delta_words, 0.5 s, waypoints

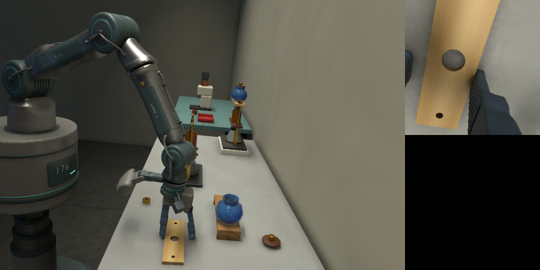R -56 545 778, -9 100 0, -100 -9 -5, 69. Base. Camera 557, 3 29 96, 100 -10 0

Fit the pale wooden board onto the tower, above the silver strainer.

R right 0 tipaway 0 close 25 B500500500
